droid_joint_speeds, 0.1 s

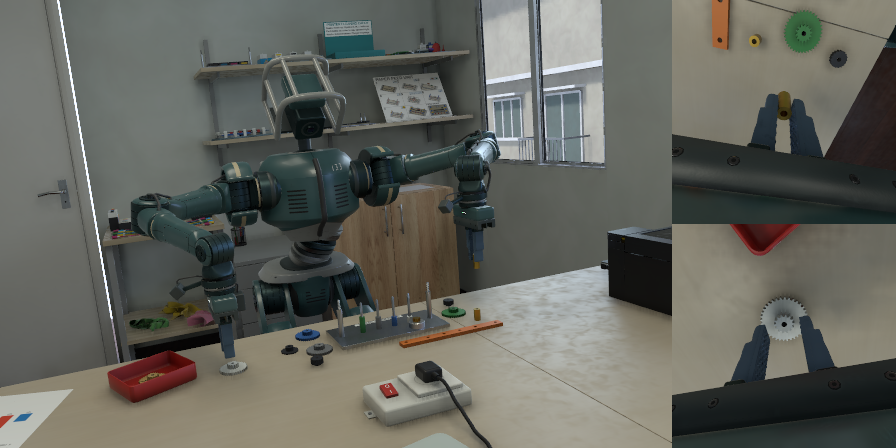R joints 91 51 -101 77 -87 80 -64, 535 -345 799, -1 0 -100, -100 -1 1, 33. L joints 108 48 -109 91 102 -85 -49, 502 264 888, 0 0 -100, -100 0 0, 14. Torso joints 285. Base. Camera 1726 -459 1233, -94 29 -17, 31 94 -10

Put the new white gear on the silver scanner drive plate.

[0.00, 0.01, 0.00, 0.04, -0.01, 0.00, 0.03, 0.70, 0.00, 0.00, 0.00, 0.00, 0.00, 0.00, 0.00, 0.92, 0.000, 0.000, 0.000, 0.00]
